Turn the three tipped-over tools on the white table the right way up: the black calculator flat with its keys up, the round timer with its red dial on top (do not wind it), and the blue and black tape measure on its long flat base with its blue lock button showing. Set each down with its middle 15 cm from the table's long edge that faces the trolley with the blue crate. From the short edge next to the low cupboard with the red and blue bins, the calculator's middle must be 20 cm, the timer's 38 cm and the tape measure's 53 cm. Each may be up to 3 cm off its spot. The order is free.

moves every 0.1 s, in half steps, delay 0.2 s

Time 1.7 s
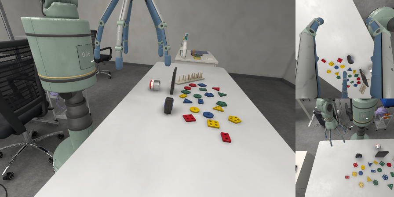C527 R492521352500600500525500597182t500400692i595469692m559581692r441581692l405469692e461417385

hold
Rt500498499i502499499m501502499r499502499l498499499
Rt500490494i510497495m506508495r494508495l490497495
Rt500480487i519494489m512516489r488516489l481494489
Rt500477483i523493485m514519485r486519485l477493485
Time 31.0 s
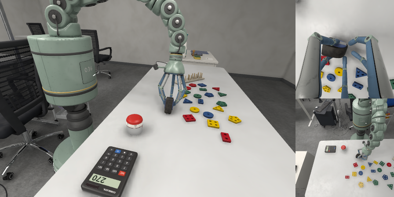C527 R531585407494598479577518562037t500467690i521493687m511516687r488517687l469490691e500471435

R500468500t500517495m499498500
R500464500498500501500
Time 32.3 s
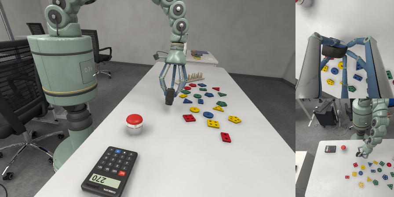C527 R531573407496598479577516561030t500467690i520493687m506509684r488517687l469490690e497461434

R484472491519514470500i488502496r506489496l524506492
R480470492524518464500i488502496r505489496l524506492
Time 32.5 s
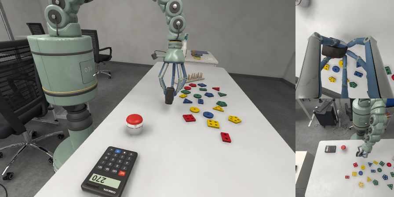C527 R531571407504598483581507558030t500467690i520493687m506509684r488517687l469490690e492456430

R475470488527520462500i488502496r505489496l525506492
R469474490530520463500i488501496m499497498r505489496l525506492
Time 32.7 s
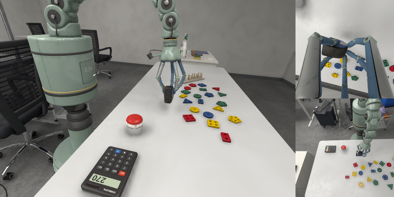C527 R530568406516598491584492553030t500467690i520493687m506508684r488517687l469490690e484450421

R468476488533518463500i488501496m499497498r505489496l525506492
R465480488536518464500t500516495i488501496r505489496l525506492
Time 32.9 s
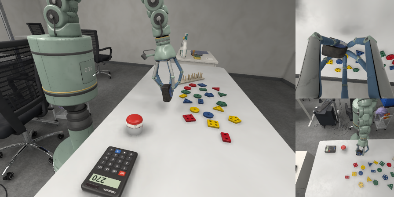C527 R527565406529596499585475545030t500467690i520493687m506508684r488517687l469490690e473448411

R462486487537518465500i488501496m499497499r505489496l525505492
R468488485533514470500i488501496m499497499r505489496l525505492
